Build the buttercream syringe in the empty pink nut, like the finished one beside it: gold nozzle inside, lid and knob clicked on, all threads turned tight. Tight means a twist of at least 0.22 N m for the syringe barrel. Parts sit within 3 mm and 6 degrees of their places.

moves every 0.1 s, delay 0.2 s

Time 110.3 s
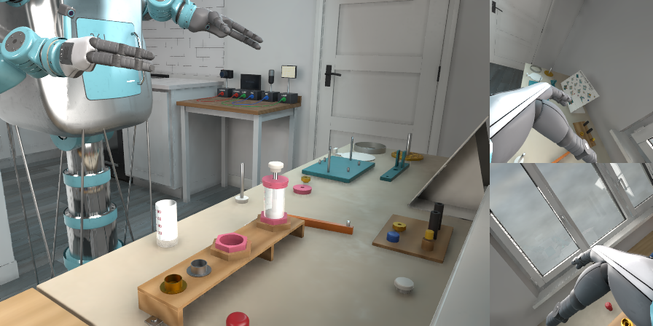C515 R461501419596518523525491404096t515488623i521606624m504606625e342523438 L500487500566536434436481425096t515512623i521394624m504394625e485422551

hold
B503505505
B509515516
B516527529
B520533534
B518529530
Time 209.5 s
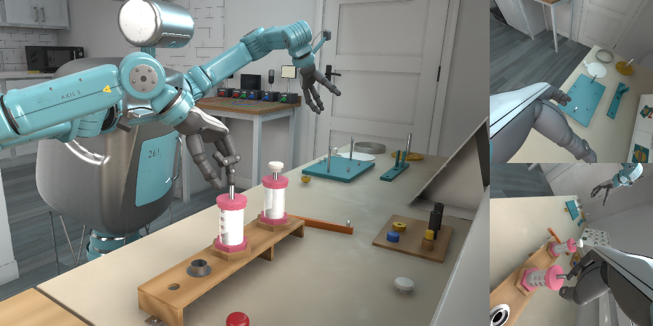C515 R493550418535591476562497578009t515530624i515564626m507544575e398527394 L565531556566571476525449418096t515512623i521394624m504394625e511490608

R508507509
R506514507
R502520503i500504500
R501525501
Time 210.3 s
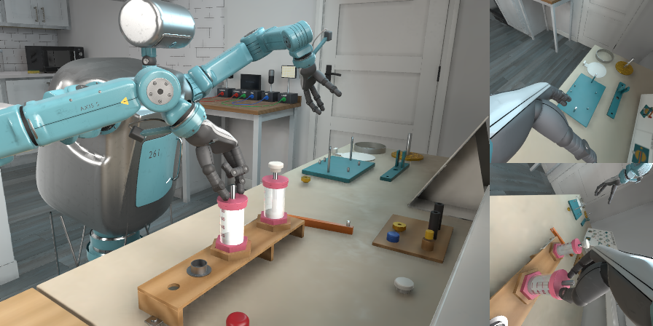C515 R497557421533591475562499578013t515529624i515569626m507544575e402530393 L565531555566572476525449418096t515512623i521394624m504394625e511490608

R500515499t503514497i503485496m500500497
R500517499t503517496i503482495
R499519498m500500497
R499521498m500500497
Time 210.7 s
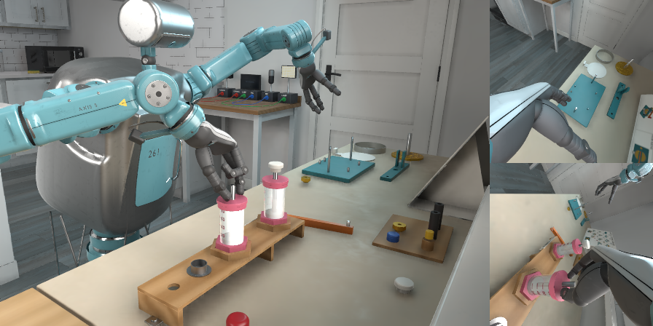C515 R497557422535590475562498578008t513532623i515567625m507544573e401530393 L565531556566571476525449418096t515512623i521394624m504394625e511490609

Rt504510497i503485496m500500497
Rt504509497i503486496m500500497
Rt504507498i502488497m500500497
Rt504506499i502489498m500500497
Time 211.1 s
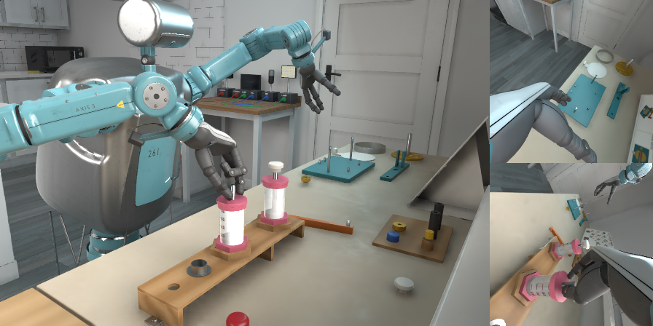C515 R497557422536590475562496578006t512534623i515566625m507544569e400529393 L565531556566571476525449418096t515512623i521394624m504394625e511490608

hold
R499516497500500505500t503503500i501492499m500500501
R499512497500501505500t503497501i501497500
R499507498t503492501i501501500m499500507
R499502498t503491501i500502500
R499493498499499503500t503484501i500508500
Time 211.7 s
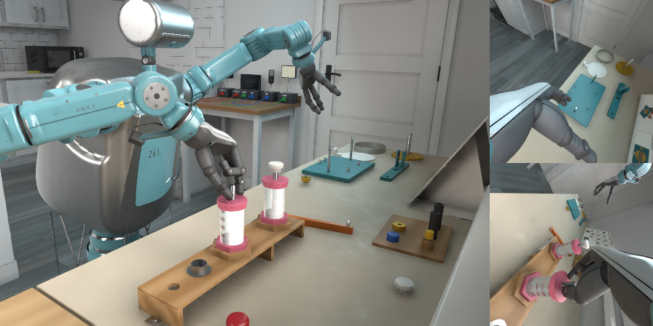C515 R497557422535590476563496578006t512534623i515566625m507544567e400529393 L565531556566571476525449418096t515512623i521394624m504394625e511490608

R500483499t503480501i500512500m500500502
R500473500t501487500i500509500m500500502
R502471500t500496500i500504500
R511476498t499502500
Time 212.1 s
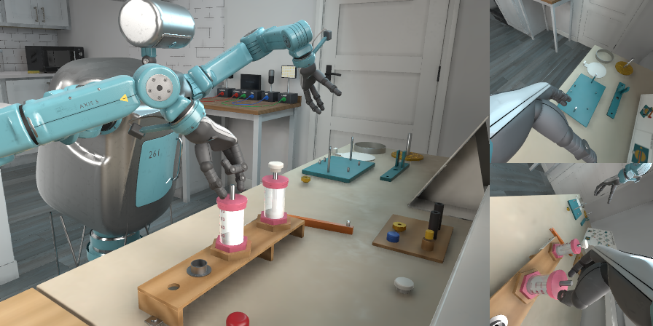C515 R496554421533591475562499578024t516520624i515573625m506544573e403530393 L565531555566571476525449418096t515512623i521394624m504394625e511490608

R522486496500501500500i500499500e528503498
R534501493499502499500e533506500
R543513491498503499500e537511502
R547520490499503499500e539513504
